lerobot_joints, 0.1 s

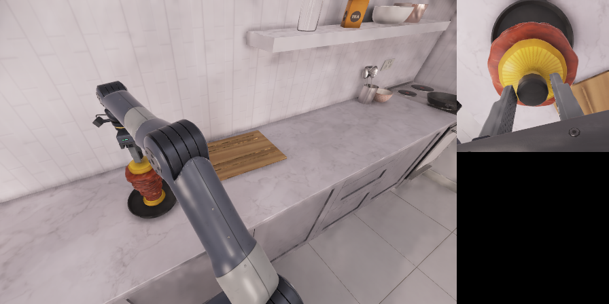R joints -16 50 34 0 96 118, 633 164 259, 0 -1 -100, 98 -21 0, 41. Torso joints 579. Base. Camera 18 115 701, 69 -36 -63, -46 -89 0
{"j1.pos": -16.1, "j2.pos": 49.6, "j3.pos": 34.5, "j4.pos": -0.5, "j5.pos": 96.0, "j6.pos": 118.1, "grip.pos": 38, "t1.pos": 578.8, "forward.pos": 0.0, "left.pos": 0.0, "turn_left.pos": 0.0}

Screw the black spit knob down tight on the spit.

{"j1.pos": -16.1, "j2.pos": 49.8, "j3.pos": 34.2, "j4.pos": -0.3, "j5.pos": 96.4, "j6.pos": 90.5, "grip.pos": 38, "t1.pos": 578.8, "forward.pos": 0.0, "left.pos": 0.1, "turn_left.pos": 0.0}
